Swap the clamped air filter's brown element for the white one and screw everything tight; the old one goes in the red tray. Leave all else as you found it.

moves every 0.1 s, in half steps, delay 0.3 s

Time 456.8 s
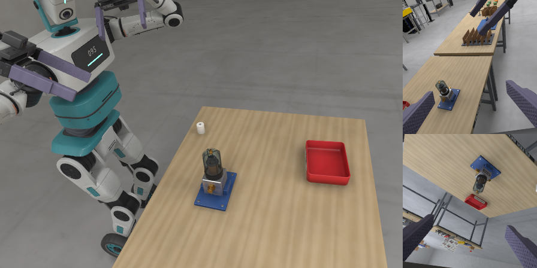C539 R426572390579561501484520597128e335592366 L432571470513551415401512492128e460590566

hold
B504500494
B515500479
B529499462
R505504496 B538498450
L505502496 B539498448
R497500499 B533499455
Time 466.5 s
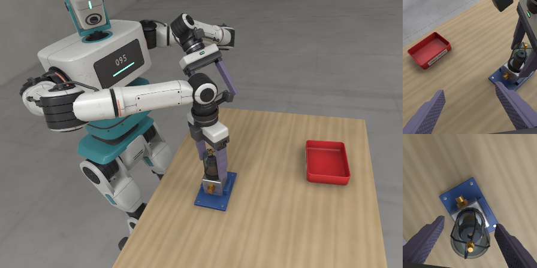C539 R492653395500600500555500417073e422575372 L505626441540577449421500439090e512610533

hold
hold
R498498501502452499500
R498498501502406499500
R498498501502392499500
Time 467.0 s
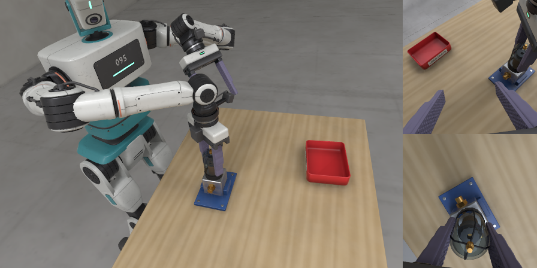C539 R492654395500600500555500417052e422575372 L505626441540577449421500439090e512610533

R499498503502390499500e498506496
R499498503502390499500
R499498503502392499500
R498498501500392500500
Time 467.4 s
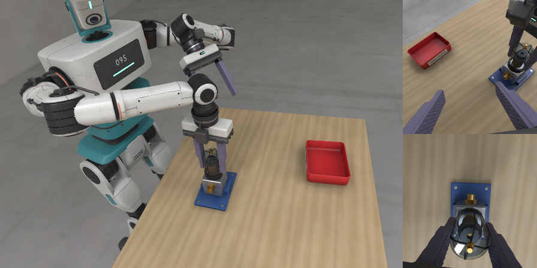C539 R492653395500600499598500478052e422577371 L505626441540577449421500439090e512610533

R498498501500390500500
R498498501501392502500
R498498501501392502500
R498498501501392502500
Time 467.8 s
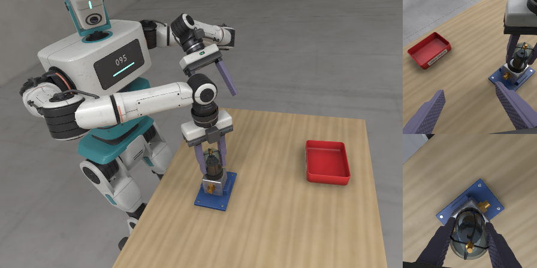C539 R492653395500600499581500558052e422580370 L505626441540577449421500439090e512610533

R498498501501392502500
R498498501501392502500
R498498501500392500500e499504498
R498498501500392500500
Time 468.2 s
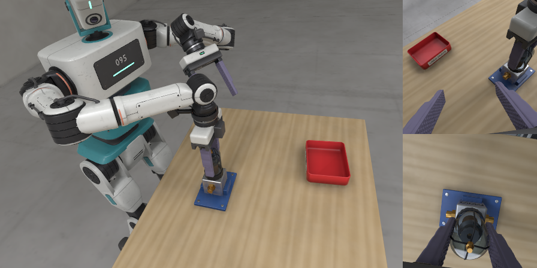C539 R492653395500600500512500599052e421582370 L505626441540577449421500439090e512610533

R498498501500392500500
R498498501500392500500
R498498501498392501500
R498498501498392501500
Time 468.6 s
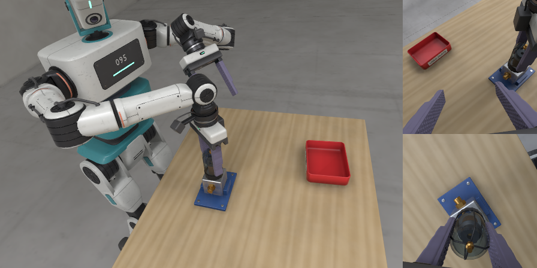C539 R492653395500600500434500575052e421584369 L505626441540577449421500439090e512610533

R498500501500390500500
R498500501500390500500e500500500
R498500501500392500500
R498500501500392500500
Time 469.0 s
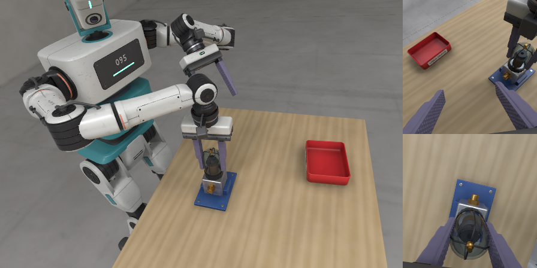C539 R492653395500600500400500502052e422586369 L505626441540577449421500439090e512610533

R498500501500392500500
R498500501500392500500
R498500501499392498500
R498500501499392498500
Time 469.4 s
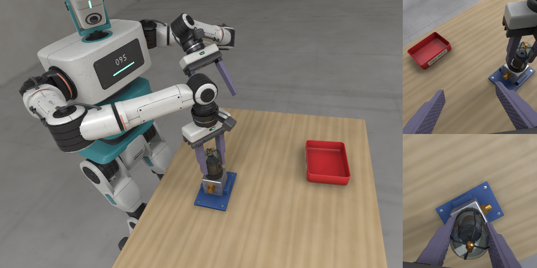C539 R492653395500600500431500427052e422586369 L505626441540577449421500439090e512610533

R498500501500400500500
R498500501500438500500
R498500501500478500500
hold
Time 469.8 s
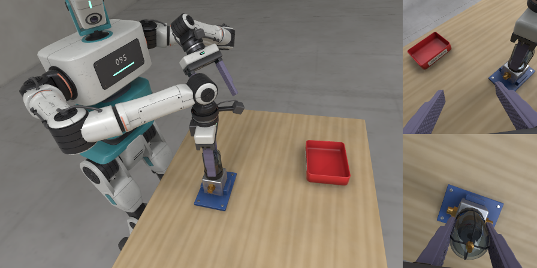C539 R492653395500600500505500400052e422588369 L505626441540577449421500439090e512610533

hold
R498500501500502500511
hold
hold
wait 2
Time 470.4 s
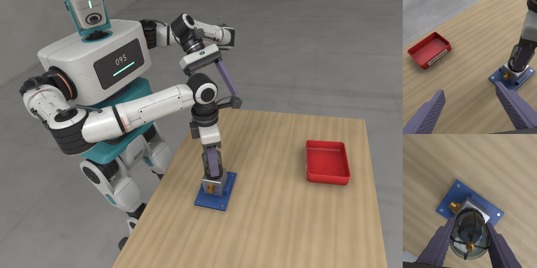C539 R492653395500600500515500401052e422588369 L505626441540577449421500439090e512610533

hold
R500500500500508500500
R500500500500548500500
R500500500500592500500e498488501
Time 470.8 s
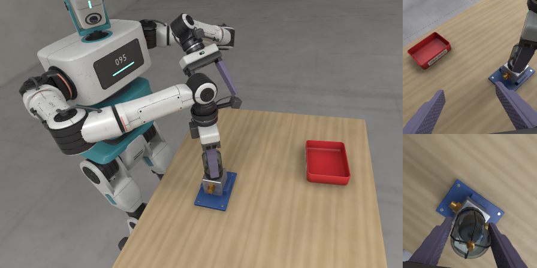C539 R492653395500600500515500401063e422588369 L505626441540577449421500439090e512610533

R500500500500612500500
R503498501499616498500
R501500502500616500500
R500500500500614500500
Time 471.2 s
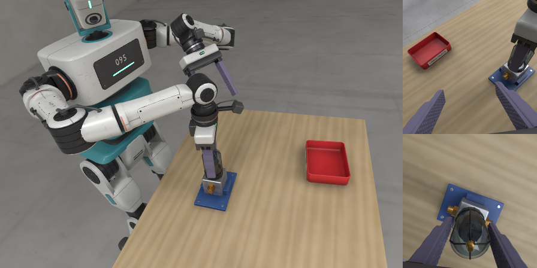C539 R492653395500600500467500405063e422586369 L505626441540577449421500439090e512610533

R500500500500614500500
R500500500500616500500
R500500500500616500500
R500500500500614500500
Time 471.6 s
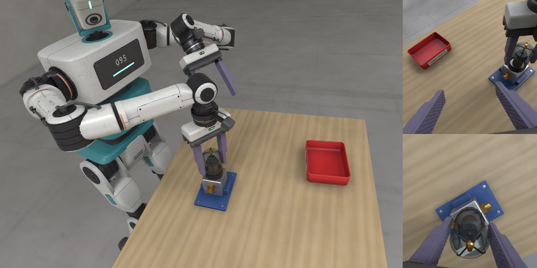C539 R492653395500600500406500466063e422585369 L505626441540577449421500439090e512610533

R500500500500614500500e498488501
R500500500499616498500
R500500500499616498500
R499500498500614500500
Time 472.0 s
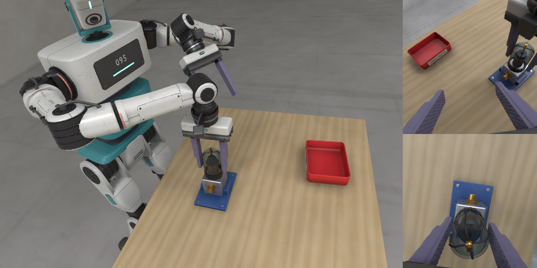C539 R492653395499600500414500551063e422584370 L505626441540577449421500439090e512610533

R502498499500614500500
R501500502500616500500
R500500500500616500500e499486503
R500500500500614500500
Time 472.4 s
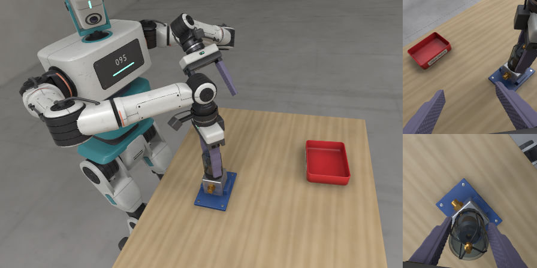C539 R492653395500600500486500599063e422582370 L505626441540577449421500439090e512610533

R500500500500614500500
R500500500500614500500
R500500500500616500500
R500500500500616500500
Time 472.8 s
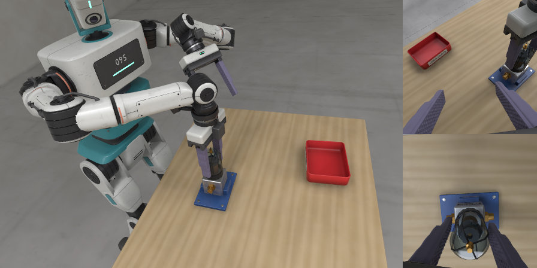C539 R492653395500600500568500574063e422580370 L505626441540577449421500439090e512610533

R500500500500614500500
R500500500500614500500e501482506
R500500500500614500500
R500500500500608500477
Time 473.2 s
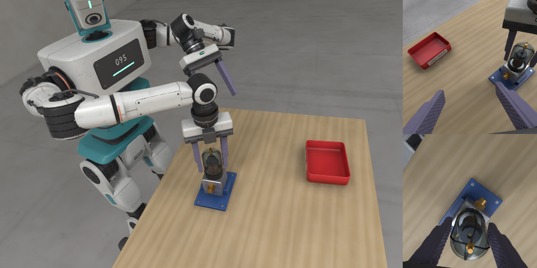C539 R492653395500600500600500494063e421578371 L505626441540577449421500439090e512610533

R498500501500566500500
R500500500500522500500
hold
R500500500
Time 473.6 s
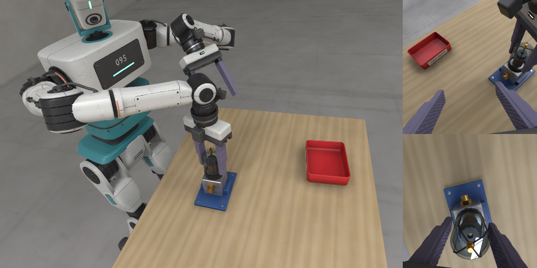C539 R492653395500600500564500423063e421575372 L505626441540577449421500439090e512610533

hold
R498500501501490502500
R498500501500450500500
R498500501500406500500
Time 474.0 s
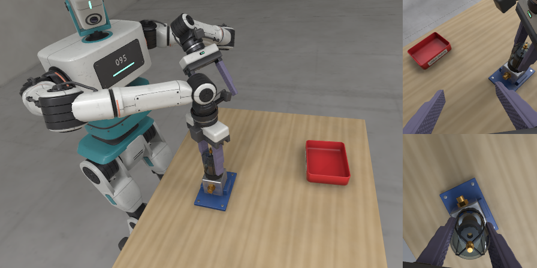C539 R492653395500600500561500421052e421575372 L505626441540577449421500439090e512610533

R498500501500388500500
R498500501500384500500
R498500501500384500500
R498500501500384500500
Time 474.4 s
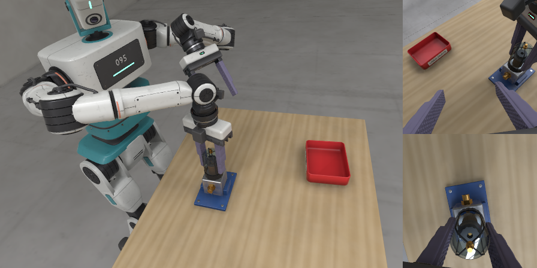C539 R492653395500600500591500459052e421577371 L505626441540577449421500439090e512610533

R498500501500384500500
R498500501500384500500e502506499
R498500501500384500500
R498500501500384500500
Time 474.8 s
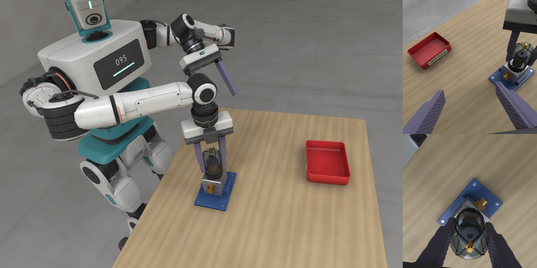C539 R492653395500600500589500545052e421580370 L505626441540577449421500439090e512610533

R498500501500384500500
R498500501500384500500
R498500501500384500500
R498500501500384500500
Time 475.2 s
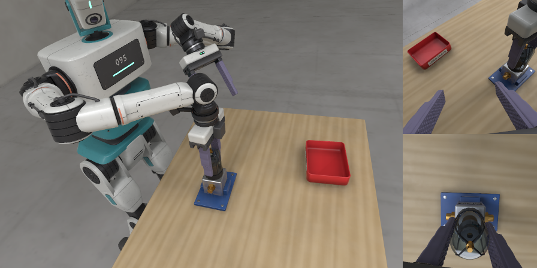C539 R492653395500600500521500598052e422582370 L505626441540577449421500439090e512610533

R498500501500384500500
R498500501500384500500e497504497
R498500501500384500500
R498500501502384499500
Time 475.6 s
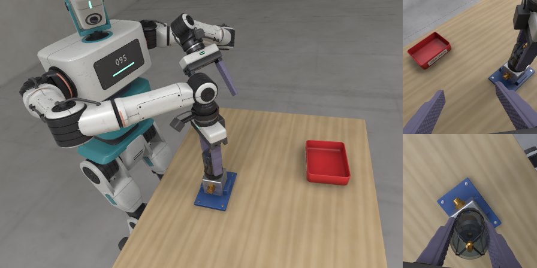C539 R492653395500600500437500578052e422584370 L505626441540577449421500439090e512610533

R498500501502384499500
R498500501502384499500
R498500501502384499500
R498500501500384500500e500498500
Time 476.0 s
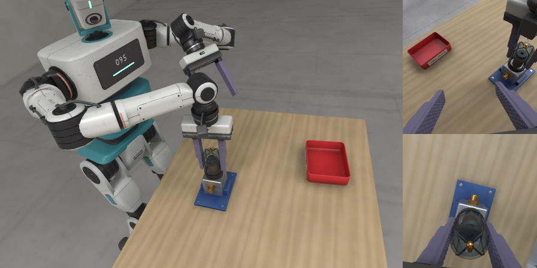C539 R492653395500600500400500500052e422585369 L505626441540577449421500439090e512610533

R498500501500384500500
R498500501501384502500
R498500501501384502500
R498500501501392502500
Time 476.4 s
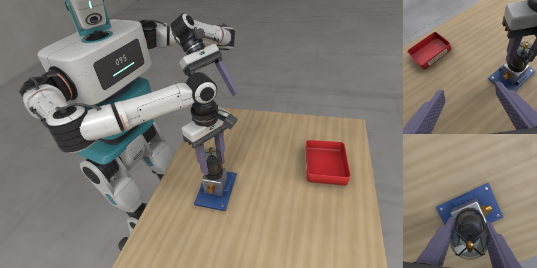C539 R492653395500600499437500422052e422586369 L505626441540577449421500439090e512610533

R498500501501434502500
R498500501501478502500
hold
hold
